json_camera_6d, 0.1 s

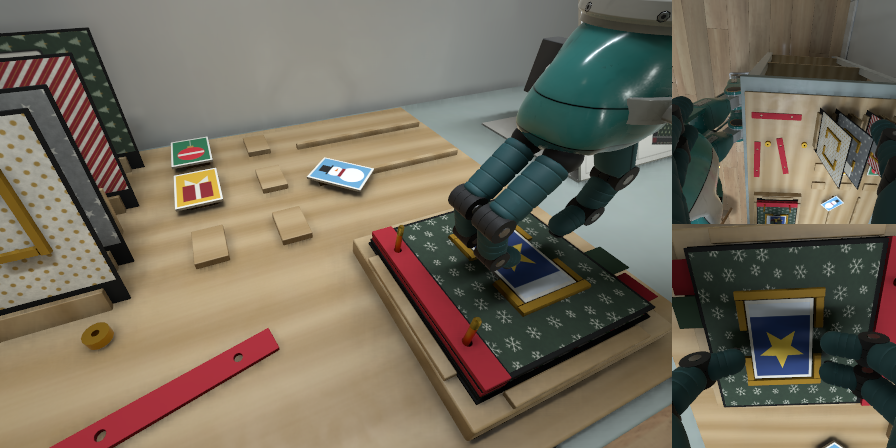R 148 14 249, 0 75 66, -93 25 -28, 50, tips 0 -36 134, 12 32 132, -12 32 132. L -385 -52 -106, 0 74 68, -38 -63 68, 126, tips 0 75 145, 12 -74 147, -12 -74 147. Base. Head -22 42. Camera 244, 0 -74 -67
{"right": {"position": [0.148, 0.014, 0.249], "rotation": [0.378, 0.613, -0.694, -0.926, 0.254, -0.280], "gripper": 0.050, "thumb": [0.000, -0.036, 0.134], "index": [0.012, 0.032, 0.132], "middle": [-0.012, 0.032, 0.132]}, "left": {"position": [-0.385, -0.052, -0.106], "rotation": [-0.926, 0.252, -0.282, -0.378, -0.626, 0.682], "gripper": 0.126, "thumb": [0.000, 0.075, 0.145], "index": [0.012, -0.074, 0.147], "middle": [-0.012, -0.074, 0.147]}, "base": [0.000, 0.000, 0.000], "head": [-0.384, 0.734]}

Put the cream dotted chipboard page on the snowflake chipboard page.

{"right": {"position": [0.148, 0.007, 0.243], "rotation": [0.378, 0.612, -0.695, -0.926, 0.255, -0.279], "gripper": 0.055, "thumb": [0.000, -0.037, 0.134], "index": [0.012, 0.036, 0.136], "middle": [-0.012, 0.036, 0.136]}, "left": {"position": [-0.385, -0.052, -0.106], "rotation": [-0.926, 0.252, -0.282, -0.378, -0.626, 0.682], "gripper": 0.126, "thumb": [0.000, 0.075, 0.145], "index": [0.012, -0.074, 0.147], "middle": [-0.012, -0.074, 0.147]}, "base": [0.000, 0.000, 0.000], "head": [-0.382, 0.733]}
